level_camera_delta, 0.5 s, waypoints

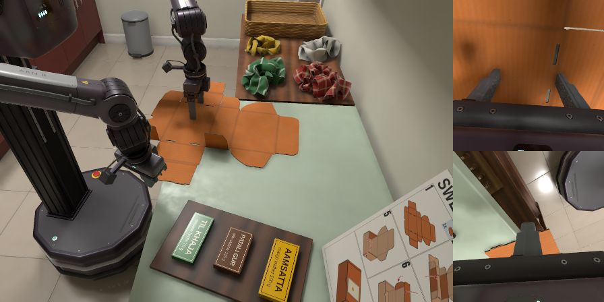R -189 623 556, 4 98 21, -88 -6 47, 0. L -91 626 892, 0 100 0, 20 0 98, 85. Base. Camera 641, 1 68 74, 100 -1 0

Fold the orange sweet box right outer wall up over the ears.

R503519508500500500501 L499509500500500500500 B500500500
